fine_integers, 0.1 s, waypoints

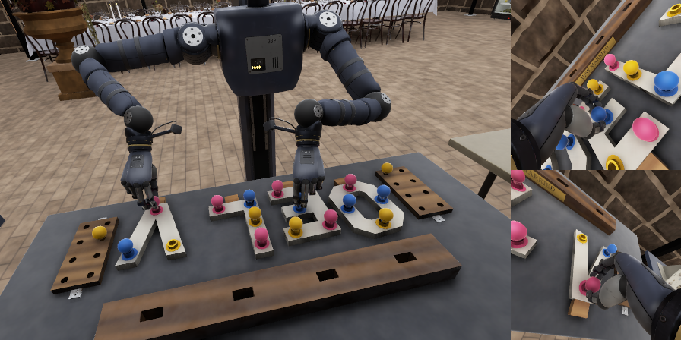R 447 -405 63, 0 0 -100, 99 -17 0, 27, tips 15 26 124, 24 67 126, 6 68 125, -10 41 60, -21 40 55. L 543 -10 62, 0 0 -100, -95 32 0, 26, tips 15 -26 124, 24 -67 125, 6 -67 125, -10 -43 57, -21 -42 52. Base. Camera 1083 -210 553, -81 13 -57, 19 98 -6
44654,-40508,6253,-24020,-20242,2,2660,1476,2592,12419,2357,6675,12577,605,6831,12529,-1001,4149,6040,-2131,4027,5464,54288,-1030,6185,-18290,25516,-33,2621,1465,-2584,12442,2423,-6663,12514,614,-6748,12520,-1032,-4273,5721,-2134,-4152,5196,0,0,0

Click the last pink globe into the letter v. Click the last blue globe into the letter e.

44654,-40508,5653,-24024,-20242,-3,849,1889,6126,11010,2167,4860,11975,505,5119,11826,-998,4117,6010,-2073,4046,5491,54288,-1030,5585,-18290,25518,32,919,1870,-5784,11143,2216,-5078,12023,514,-5150,11820,-985,-4181,5863,-2079,-4078,5300,9,0,-5
